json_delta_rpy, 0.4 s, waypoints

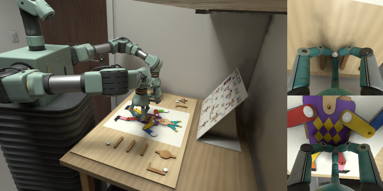R 477 72 20, 1 0 -100, -62 -78 -1, 10, tips 0 -12 131, 12 7 131, -12 7 131. L 533 352 14, 0 1 -100, -93 -37 0, 21, tips 0 18 133, 16 -9 133, -16 -9 133. Base. Camera 547 -733 547, -7 90 -44, 100 9 4

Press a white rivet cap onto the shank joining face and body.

{"right": {"position": {"x": -0.5, "y": -0.3, "z": -9.2}, "rotation": {"roll": -0.2, "pitch": 0.3, "yaw": 0.0}, "grip": 0.00, "thumb": {"thumb_x": 0.0, "thumb_y": 15.0, "thumb_z": -12.0}, "index": {"index_x": -21.7, "index_y": -11.6, "index_z": -19.6}, "middle": {"middle_x": 22.0, "middle_y": -11.2, "middle_z": -19.1}}, "left": {"position": {"x": 1.0, "y": 0.4, "z": -0.6}, "rotation": {"roll": -0.4, "pitch": -0.4, "yaw": -0.3}, "thumb": {"thumb_x": 0.0, "thumb_y": -0.2, "thumb_z": 0.2}, "index": {"index_x": -0.7, "index_y": -0.2, "index_z": 0.2}, "middle": {"middle_x": 0.5, "middle_y": -0.3, "middle_z": 0.1}}, "base": {"forward": 0.0, "left": -0.5, "turn_left": 0.0}}
